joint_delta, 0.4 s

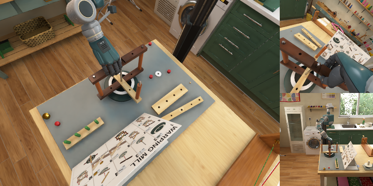R joints 80 61 -89 38 129 -74 -79, 574 -516 239, -4 2 -100, 67 74 -1, 33, tips 14 23 125, 21 71 126, 4 71 125, -12 71 122, -28 68 110. Torso joints 898. Base. Camera 909 -408 726, -42 3 -91, -10 99 9

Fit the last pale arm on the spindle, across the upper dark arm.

R500500500501500500501509t500496500i500505500m500504500r500506500l500510500 B500500500
